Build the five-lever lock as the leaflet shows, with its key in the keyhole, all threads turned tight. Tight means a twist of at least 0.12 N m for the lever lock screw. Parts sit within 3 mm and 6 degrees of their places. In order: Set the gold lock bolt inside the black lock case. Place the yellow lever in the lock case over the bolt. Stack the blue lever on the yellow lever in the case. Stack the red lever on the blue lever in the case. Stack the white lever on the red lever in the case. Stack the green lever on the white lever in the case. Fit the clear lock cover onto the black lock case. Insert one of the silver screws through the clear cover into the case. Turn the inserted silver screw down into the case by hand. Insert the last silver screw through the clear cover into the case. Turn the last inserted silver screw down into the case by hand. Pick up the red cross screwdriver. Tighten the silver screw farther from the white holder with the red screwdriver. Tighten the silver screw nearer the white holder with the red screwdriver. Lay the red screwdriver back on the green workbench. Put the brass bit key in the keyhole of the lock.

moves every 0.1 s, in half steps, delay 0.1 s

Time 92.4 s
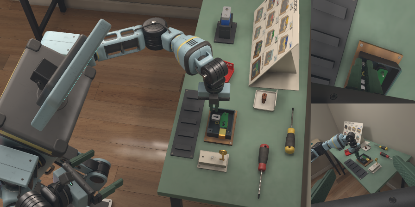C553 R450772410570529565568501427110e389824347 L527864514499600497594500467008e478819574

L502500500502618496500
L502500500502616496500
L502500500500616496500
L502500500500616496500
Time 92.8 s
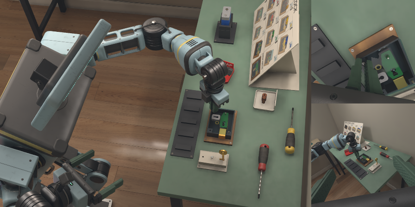C553 R450772410570529565568501427110e389824347 L527864514499600498536499407008e478819573

L502500500500616496500
L502500500500614496500
L502500500500616496500
L502500500500616496500
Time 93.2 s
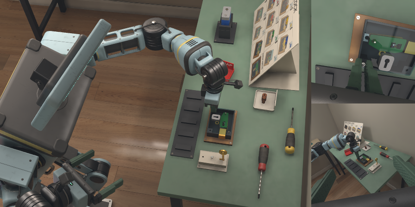C553 R450772410570529565568501427110e389824347 L527864514499600498464498407007e478819573

L502500500500616498500
L502500500500616498500e500492500
L502500500500616496500
L502500500500616496500
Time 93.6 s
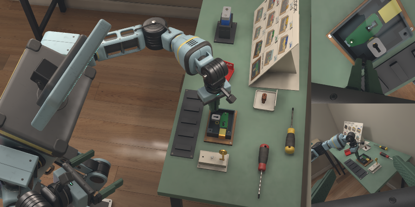C553 R450772410570529565568501427110e389825347 L527864514499600498406498467007e478819573

L502500500500614496500
L502500500500614496500
L502500500500616496500
L502500500500618498500
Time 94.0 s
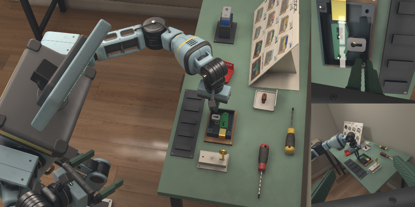C553 R450772410570529565568501427110e389825347 L527864514499600498418501557008e478819574

L502500500500618498500
L500500498500616496500
L500500498500616496500
L500500500500616496500
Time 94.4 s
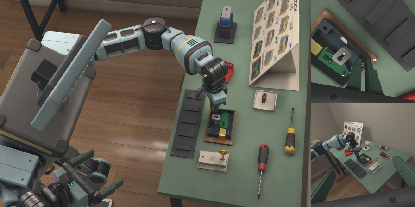C553 R450772410570530565568501427110e389825347 L527864514499600498490502599008e478819574

L500500500500616496500e500492502
L500500500502616496500
L500500500502590498500
L500500500500544500500
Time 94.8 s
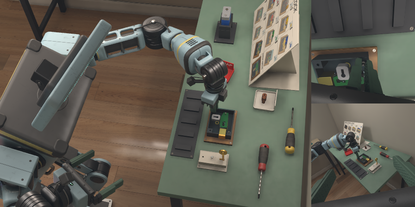C553 R450772410570530565568501427110e390825347 L527864514500600498559502581008e478818574

hold
L500500500500502500500
hold
hold
L500500500500500500510
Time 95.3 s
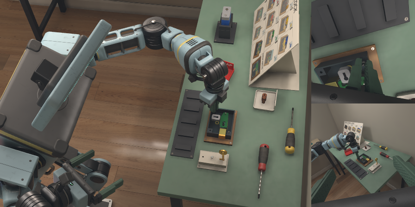C553 R450772410570530565568501427110e390825347 L527864514499600498567502574008e478818574

hold
hold
hold
L500498500
L500492500
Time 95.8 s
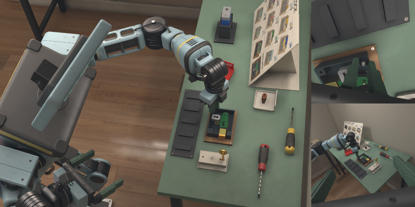C553 R450772410570530565568501427110e390825347 L527864514499600498567502574018e478818574

L496476496500484500500
L489458489500456500500
L480452477500428500500
L472460464498410502500
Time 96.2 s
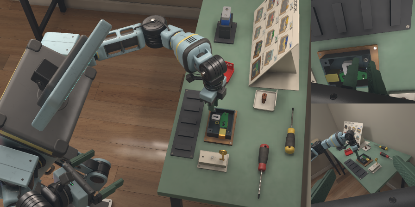C553 R450772410570530565568501427110e390825347 L526858513500600498550502587018e478816573

L469472452498402502503
L468482446500400502500
L470488442500398502500
L474492440498396502500
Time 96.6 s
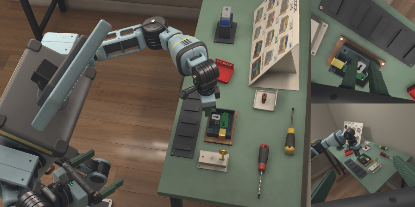C553 R450772410570530565568501427110e390825347 L519852502501600498480502598021e479813569

L480496437498396502500e505486456
L486498437498396502500
L492502434500398502500
L500510434500396502500
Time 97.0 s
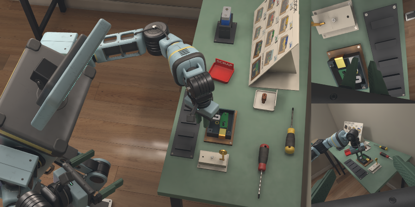C553 R450772410570530565568501427110e389824347 L515851489501600499418501557021e480810559

L508512433498396500500
L512514437498398500500
L518518441500398500500
L524524444500396500500
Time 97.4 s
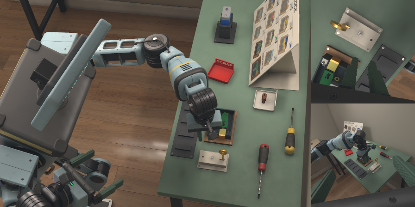C553 R450772410570530565568501427110e389824347 L517855473501600500403501476021e480811540

L525526452498408500500
L520526467498428500500
L513518481500452500500
hold
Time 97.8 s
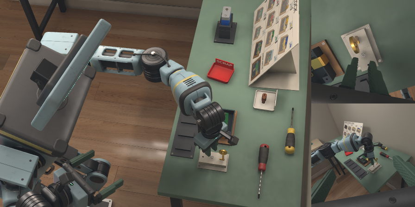C553 R450772410570530565568501427110e389824347 L521860466500600500430500429021e477813528

hold
L500500500
hold
L500506500
L500516500
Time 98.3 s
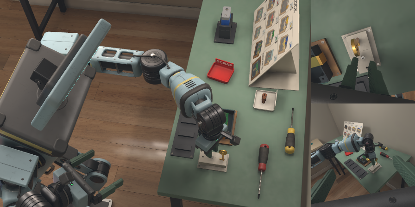C553 R450772410570530565568501427110e389824347 L521860465500600500431500427021e477813528

L500526500
L500534502
L500530502
L500518500
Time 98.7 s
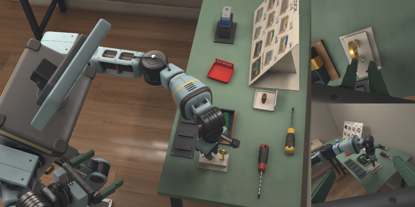C553 R450772410570530565568501427110e389824347 L521866466500600501431501428021e478816529

hold
hold
L500500500500500500479
hold
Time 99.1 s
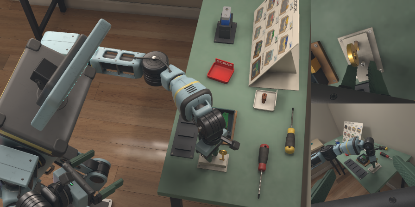C553 R450772410570529565568501427110e389824347 L521867465500600500431500428020e478817529

hold
hold
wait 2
L500496500
L500490500500494500500
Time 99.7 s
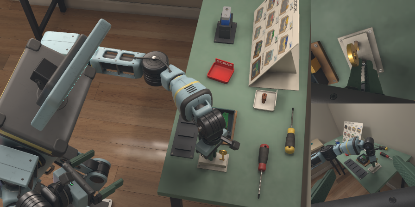C553 R450772410570530565568501427110e389824347 L521867465500600500431500428008e478817529

L500474502500474500500
L500460506500448500500
L501456514498424500500
L500460524498408500500
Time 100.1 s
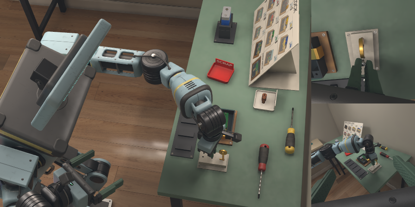C553 R450772410570529565568501427110e389824347 L521861466500600501453501412008e478814529

L500468534500400502500
L501474540500398502500
L499482544500398500500
L499488548500398500500
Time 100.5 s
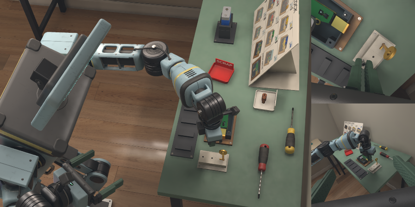C553 R450772410570529565568501427110e389824347 L521854475500600501533501406008e479810538

L499494548498398502500
L501500548498398502500
L501506548500396502500e503498546
L501510546500398502500
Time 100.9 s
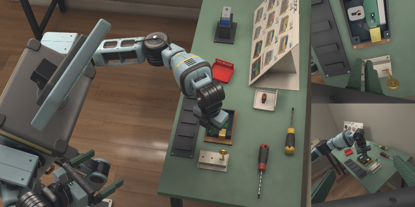C553 R450772410570529565568501427110e389825347 L522854485499600500589501454008e480810549

L499516540500410500500
L500520532500424500500
L501520518500456500500
L500514506500484500500
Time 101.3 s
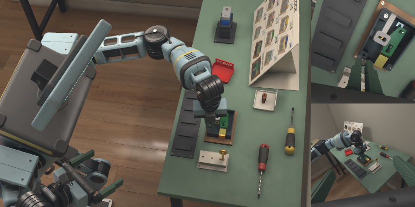C553 R450772410570529565568501427110e390825347 L522857492499600500600501504008e480812556

hold
hold
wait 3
L500502500
L500506500500500502500
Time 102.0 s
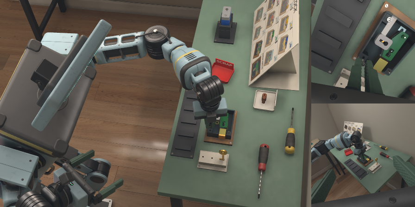C553 R450772410570530565568501427110e390825347 L522858492499600500600501507008e480813557

L502510502
L502510500
L500510500
L498508500
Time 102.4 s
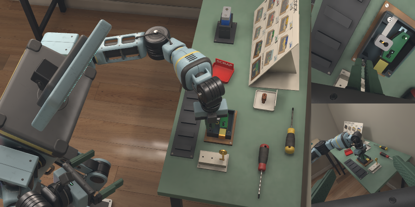C553 R450772410570530565568501427110e390825347 L522860492498600500600502507008e480814556

L500508500
L500508500
L500510500
L500510500
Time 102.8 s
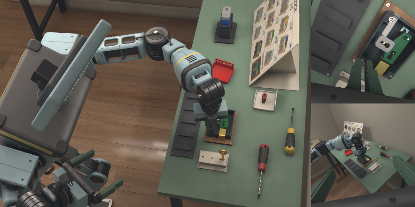C553 R450772410570530565568501427110e390825347 L522862492498600500600502507008e480814557

L500510500
L500508500
hold
hold
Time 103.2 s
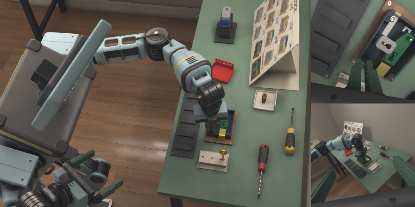C553 R450772410570530565568501427110e390825347 L522864492499600500600501507008e480815557

L500502502500548500500
L500502502500596500500
L500502502500616500500
L500502502500618500500
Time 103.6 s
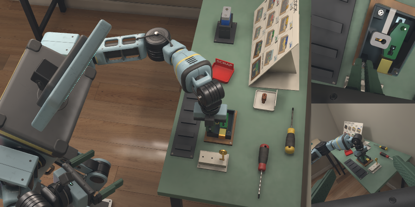C553 R450772410570529565568501427110e390825347 L522864492498600500593502463008e480816557

L500502500500616500500
L500502500500618500500
L500502500500618500500
L500502502498618500500
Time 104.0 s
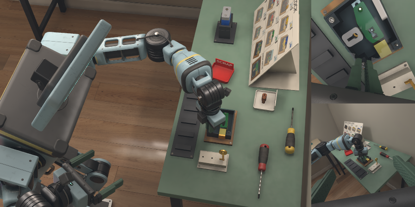C553 R450772410570530565568501427110e390825347 L522864492498600500542501409008e481816556

L500502500498618500500
L500502500498618500500e500494500
L500502500500618500500
L500502500500618498500
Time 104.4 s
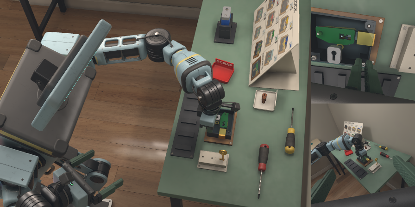C553 R450772410570530565568501427110e389825347 L522864492498600500458499409008e480816556

L500502500498618500500
L500502500498618500500
L500502500500618500500
L500502500500618500500
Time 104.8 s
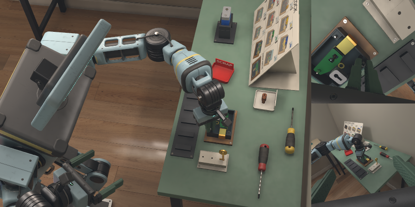C553 R450772410570530565568501427110e389824347 L522864492499600500401499484008e480816557

L500502500500618500500
L500502500498618500500
L500502500498618500500
L500502500500616500500
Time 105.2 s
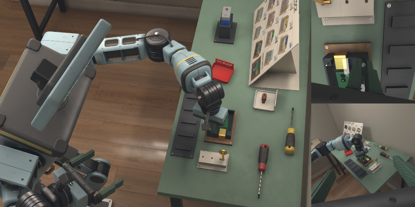C553 R450772410570529565568501427110e389824347 L522864492499600500424499565008e480816557

L498502500500616500500
L498502500500618500500
L498502500500618500500
L498502500500618500500
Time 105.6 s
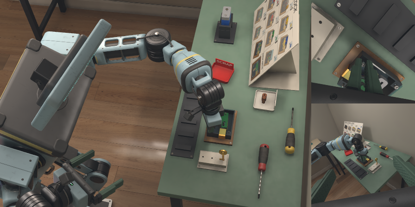C553 R450772410570530565568501427110e389824347 L522864492499600500500500600008e480817557

L498502500500618500500
L498502500500602502510
L498502500500524502507
L500502500500436500500e500494500
